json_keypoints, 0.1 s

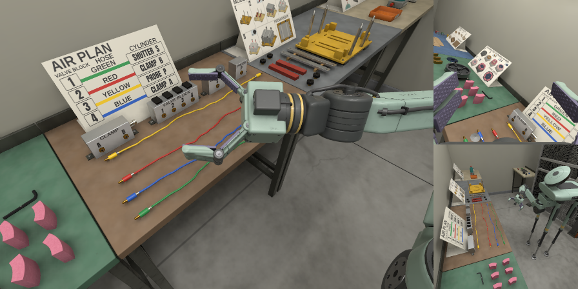R 633 202 378, 60 80 5, 71 -55 43, 120. Base. Camera 375 323 608, 55 -38 -74, -59 -81 -2
{"arm": {"points": [561.1, 106.0, 372.3, 583.0, 240.9, 347.6, 682.5, 163.3, 408.1]}, "base": [0.0, 0.0, 0.000]}

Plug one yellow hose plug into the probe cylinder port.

{"arm": {"points": [580.2, 64.4, 353.2, 632.1, 192.2, 336.8, 717.5, 81.4, 340.9]}}
